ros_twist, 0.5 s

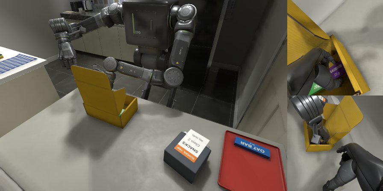R 431 -211 180, 0 0 -100, 61 79 0, 71, tips 15 -12 123, 15 106 124, 7 44 74, -10 40 66, -22 39 60. L 463 -40 20, -1 0 -100, -100 -4 1, 30, tips 15 -15 124, 15 -76 125, 6 -45 63, -10 -43 56, -22 -41 51. Base. Camera 860 433 537, -68 -39 -62, -48 88 -3

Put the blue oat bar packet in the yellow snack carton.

right_twist: {linear: {x: 0.000, y: 0.000, z: 0.000}, angular: {x: 0.00, y: 0.00, z: 0.00}}
right_gripper: {position: 0.071}
right_thumb: {thumb_x: 0.000, thumb_y: 0.000, thumb_z: 0.000}
right_index: {index_x: 0.000, index_y: 0.000, index_z: 0.000}
right_middle: {middle_x: 0.000, middle_y: 0.000, middle_z: 0.000}
right_ring: {ring_x: 0.000, ring_y: 0.000, ring_z: 0.000}
right_little: {little_x: 0.000, little_y: 0.000, little_z: 0.000}
left_twist: {linear: {x: -0.001, y: 0.000, z: 0.057}, angular: {x: 0.00, y: -0.06, z: 0.00}}
left_gripper: {position: 0.030}
left_thumb: {thumb_x: 0.000, thumb_y: 0.000, thumb_z: 0.000}
left_index: {index_x: 0.000, index_y: 0.000, index_z: 0.000}
left_middle: {middle_x: 0.000, middle_y: 0.001, middle_z: 0.017}
left_ring: {ring_x: 0.000, ring_y: 0.006, ring_z: 0.016}
left_little: {little_x: 0.000, little_y: 0.002, little_z: 0.011}
cmd_vel: {linear: {x: 0.000, y: 0.000}, angular: {z: 0.000}}
